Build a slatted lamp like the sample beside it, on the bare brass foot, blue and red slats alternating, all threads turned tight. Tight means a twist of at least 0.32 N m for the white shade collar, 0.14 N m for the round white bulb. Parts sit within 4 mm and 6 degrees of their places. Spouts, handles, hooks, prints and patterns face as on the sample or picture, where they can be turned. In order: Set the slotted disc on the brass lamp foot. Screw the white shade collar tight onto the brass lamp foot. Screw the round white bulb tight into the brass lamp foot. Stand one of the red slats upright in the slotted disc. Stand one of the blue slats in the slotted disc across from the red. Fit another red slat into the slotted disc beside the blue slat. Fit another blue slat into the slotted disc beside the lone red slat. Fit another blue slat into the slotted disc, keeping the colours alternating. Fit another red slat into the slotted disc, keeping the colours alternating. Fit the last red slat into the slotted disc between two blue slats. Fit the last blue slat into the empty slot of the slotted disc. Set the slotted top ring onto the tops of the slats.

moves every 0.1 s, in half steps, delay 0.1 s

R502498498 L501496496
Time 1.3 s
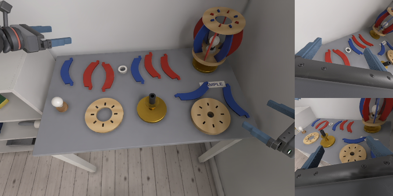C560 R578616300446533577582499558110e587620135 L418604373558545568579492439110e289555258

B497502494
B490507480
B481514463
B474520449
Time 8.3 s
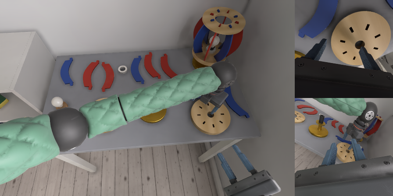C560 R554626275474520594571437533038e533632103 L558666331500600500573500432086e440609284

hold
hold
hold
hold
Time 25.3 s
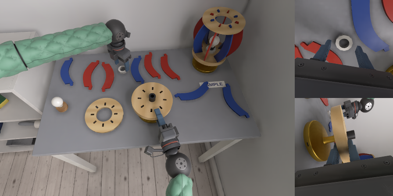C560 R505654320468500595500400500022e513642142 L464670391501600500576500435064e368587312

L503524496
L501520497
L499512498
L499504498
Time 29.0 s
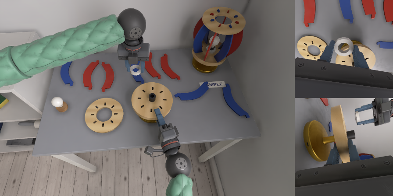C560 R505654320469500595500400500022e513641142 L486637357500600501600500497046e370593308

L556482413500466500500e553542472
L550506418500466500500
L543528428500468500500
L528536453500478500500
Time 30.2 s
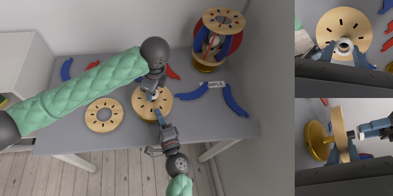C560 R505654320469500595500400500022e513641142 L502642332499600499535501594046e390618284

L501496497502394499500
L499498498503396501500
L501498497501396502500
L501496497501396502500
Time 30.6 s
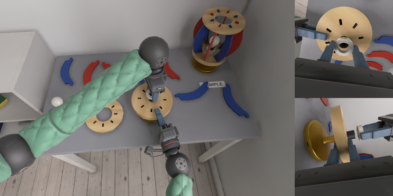C560 R505654320469500595500400500022e513641142 L502642332500600499459501591046e400627269

L501496497501396502500e562520444
L501496497501398502500e539510470
L501498497500396500500e519502489
L499498498500396500500e510500497
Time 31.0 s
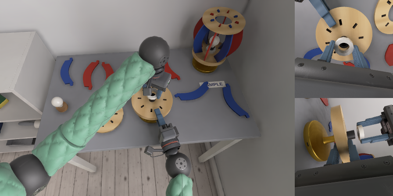C560 R506654320469500595500400500022e513642143 L502642332500600499407500537046e411632257

L499496498500396500500e510500497
L499496498502398499500e512500497
L499496498502396499500e512500497
L501498497500396500500e512498497
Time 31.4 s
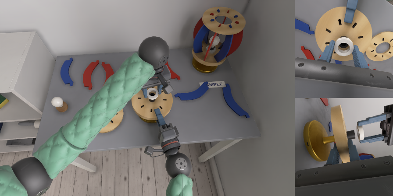C560 R506654320469500595500400500022e513642142 L502642332501600499407500462046e413632255

L502498499500396500500e513498498
L500496500500396500500e512498501
L499496498500402500500e510500502
L499496498500436500500e506498504
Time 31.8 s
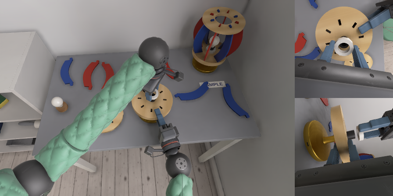C560 R506654320468500595500400500022e513642143 L502642333501600500459500409046e414633253

hold
hold
L501498497500500500500
L501498497503498501500
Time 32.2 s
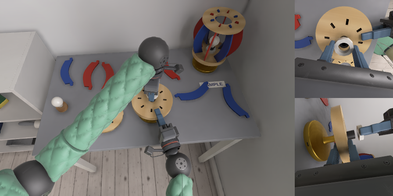C560 R506654320468500595500400500022e513642143 L502642333501600500486500401046e414633253

L500504496513500498500
L499512494521500497500
L497514495521500497500
L499508498513500498500
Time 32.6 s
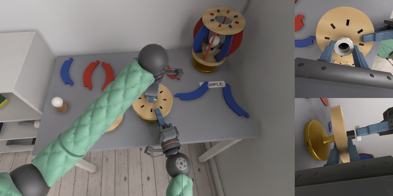C560 R506654320469500595500400500022e513642143 L502644332502600510487510401046e411634251

L501504502506500499500
L501502502
L499502503494500501500
L498500501486500502500
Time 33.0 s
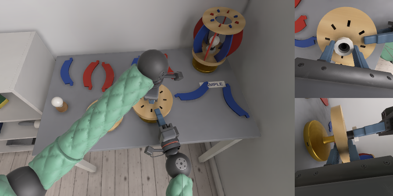C560 R506654320468500595500400500022e513642143 L502646332502599514487514402046e409635250

L500502500481500502500
L501504497483500502500
L501504497489500501500
hold
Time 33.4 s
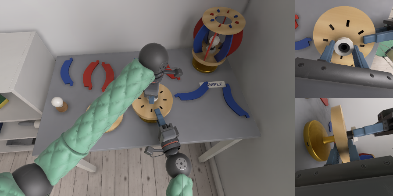C560 R506654320468500595500400500022e513642143 L502647333501600501487501401046e413634251

hold
hold
L499498498
L499502498
L499508498e497498508
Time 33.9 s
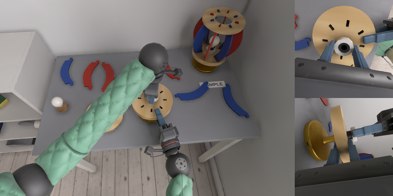C560 R506654320469500595500400500022e513642143 L502647332501600500487500401046e414634251

L498510496
L498508496
L501506497
hold
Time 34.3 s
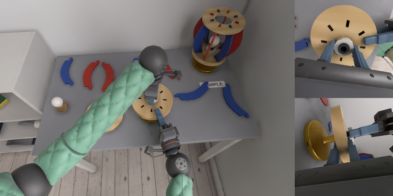C560 R506654320469500595500400500022e513642142 L502650332501600500486500401046e413634251

hold
L501500497500542500500
L501500497502586499500
L499500498502604499500e434472580
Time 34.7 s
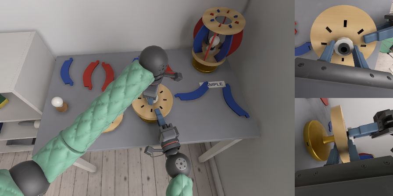C560 R506654320469500595500400500022e513642143 L502650332501600500467500406046e411633253

L499500498502606499500
L499500498502606499500
L501500497502606499500
L501500497504606498500
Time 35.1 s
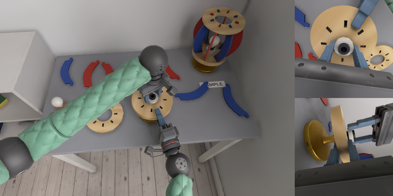C560 R506654320469500595500400500022e513642143 L502650332501600499411500455046e398627269

L501500497504604498500e455454573
L501500497504606498500
L501498497501606497500
L501498497501608497500
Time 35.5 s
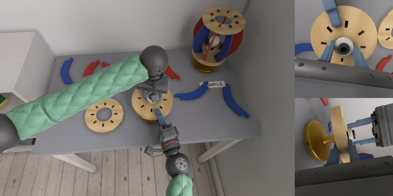C560 R506654320469500595500400500022e513642143 L502650332500600499404501529046e388618284

L501498497501606497500
L501498497501606497500
L501498497501604497500
L501498497501606497500
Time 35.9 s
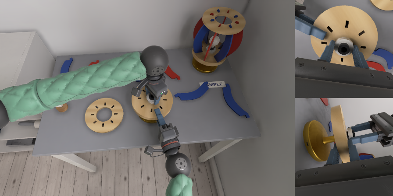C560 R506654320469500595500400500022e513642143 L502650332500600499452501588046e382608296

L501498497501604497500
L499498498502604499500
L499498498502606499500
L499498498502606499500
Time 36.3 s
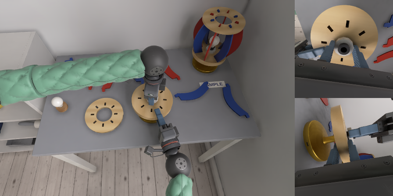C560 R506654320469500595500400500022e512642142 L502650332500600499526501597046e379598305

L501498497502606499500
L501498497502604499500
L501498497502606499500
L499498498502606499500
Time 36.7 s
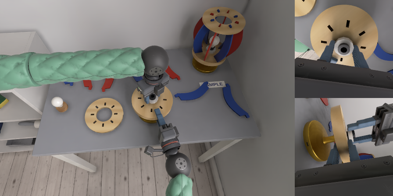C560 R506654320469500595500400500022e513642142 L502650332500600499586501551046e377589313

L499498498502604499500
L499498498501606497500
L501498497501604497500
L501498497501604497500
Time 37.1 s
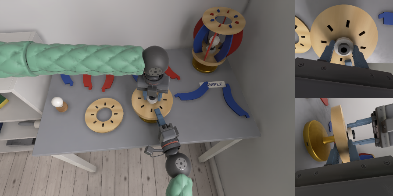C560 R506654320469500595500400500022e513642142 L502650332499600500597500477046e377581319

L501498497501604497500
L501498497501606497500
L501498497501600497500
L501498497501560497500
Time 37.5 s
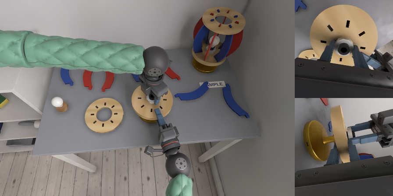C560 R506654320469500595500400500022e513642142 L502650332500600500554500416046e378573323

L501498497499522498500
hold
hold
L501498497499500498510
hold
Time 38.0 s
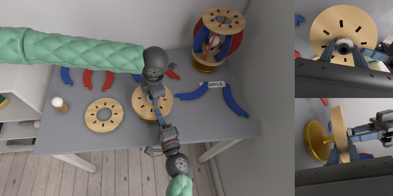C560 R506654320469500595500400500022e513642142 L502650332500600500538500407046e378571325

hold
L502496499
L502496499500492500500
L501496497500456500500
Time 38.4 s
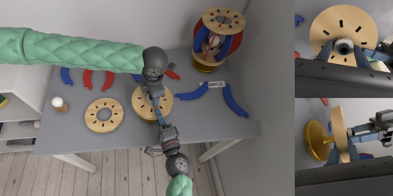C560 R506654320469500595500400500022e513642142 L502651332500600500537500407056e378571325

L500496496500416500500
L500498496500398500500
L501496497500392500500
L499498498500394500500
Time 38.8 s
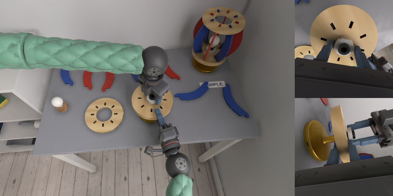C560 R506654320469500595500400500022e513642142 L502650332501600500578499437056e377576322

L499498498500396500500
L501498497500392500500
L501498497500394500500
L501498497498392501500
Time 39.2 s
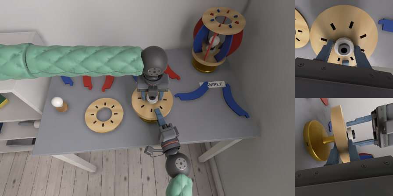C560 R506654320469500595500400500022e513642142 L502650332501600500599499510056e377584317

L501496497498392501500
L499496498501394502500
L501498497501394502500
L501498497500394500500
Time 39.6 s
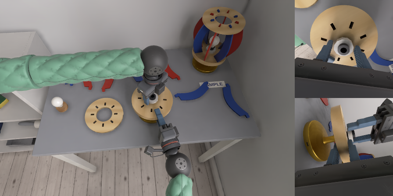C560 R506654320469500595500400500022e513642142 L502650332501600499563500578056e377592310

L501498497500394500500
L500498496500394500500
L501498497500394500500
L501498497500392500500
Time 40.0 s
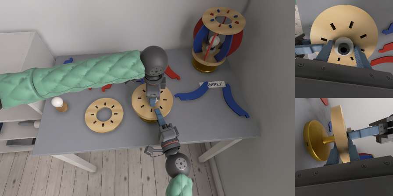C560 R506654320469500595500400500022e512642142 L502650332501600499490501600056e379602302

L499498498500394500500
L501498497498392501500
L501496497498392501500e534544450
L501496497501394502500
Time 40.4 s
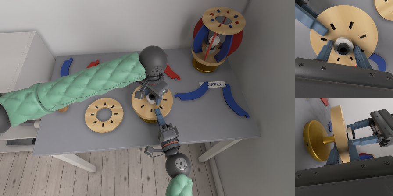C560 R506654320469500595500400500022e513642142 L502650332501600499422502563056e383612291

L499498498501394502500
L501498497500394500500
L501498497500394500500
L501498497501396502500
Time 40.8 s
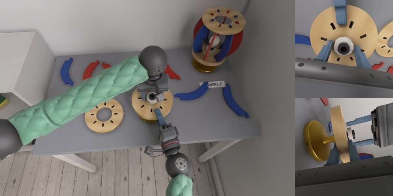C560 R506654320469500595500400500022e513642142 L502650333501600499401501489056e390622278

L501498497501396502500e558534436
L501496497500392500500
L501496497501394502500
L503496496501394502500e572522432
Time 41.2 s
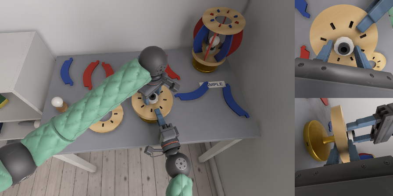C560 R506654320469500595500400500022e513642142 L502650333501600499437500422056e401630263

L503498496501394502500
L501496497501392502500e579512433
L501498497501400502500
L499496498503438501500
